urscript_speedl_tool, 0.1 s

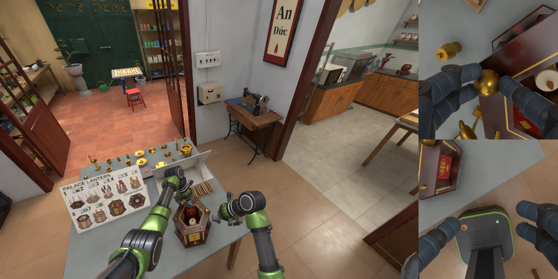R 80 745 353, 0 99 17, 100 0 2, 53, tips 0 -36 145, 12 35 146, -12 34 146. L -152 856 511, -18 98 11, 84 21 -49, 16, tips 0 18 145, 12 -14 146, -12 -16 147. Base. Head -6 38. Camera 1841, 0 62 79, 100 0 0

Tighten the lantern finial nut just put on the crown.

speedl(in_tool([0.000, 0.000, 0.000, 0.00, 0.00, 0.00]), a=5) # right
rq_move(147) # right
set_thumb([0.000, 0.000, 0.000]) # right
set_index([0.000, 0.000, 0.000]) # right
set_middle([0.000, 0.000, 0.000]) # right
speedl(in_tool([-0.007, 0.004, 0.001, -0.01, 0.44, 2.04]), a=5) # left
rq_move(253) # left
set_thumb([0.000, 0.000, 0.000]) # left
set_index([0.000, 0.000, 0.000]) # left
set_middle([0.000, 0.000, 0.000]) # left
set_base([0.000, 0.000, 0.00])
set_head([0.00, 0.00])
